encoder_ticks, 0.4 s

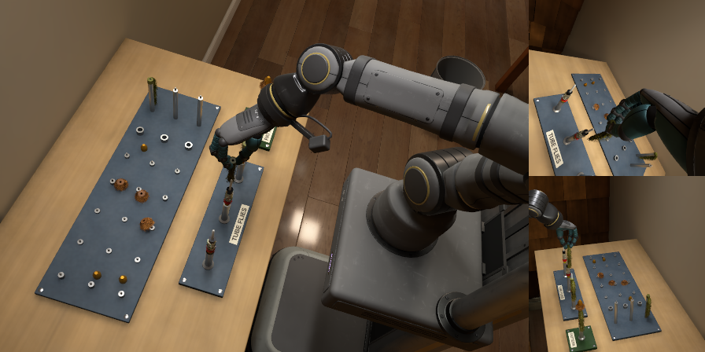R joints 59 -32 50 130 59 51 -63, 402 77 207, 1 0 -100, 90 43 0, 3, tips 12 32 104, 20 47 105, 6 48 105. Torso joints 508. Base. Camera 345 479 802, 0 -55 -84, -95 -25 16
2717,1684,2619,3531,2725,2626,1329,3,12,32,104,20,47,105,6,48,105,508,0,0,2048

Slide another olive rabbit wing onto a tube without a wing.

2697,1700,2640,3573,2752,2572,1304,0,13,40,102,19,43,104,6,46,104,508,0,0,2048
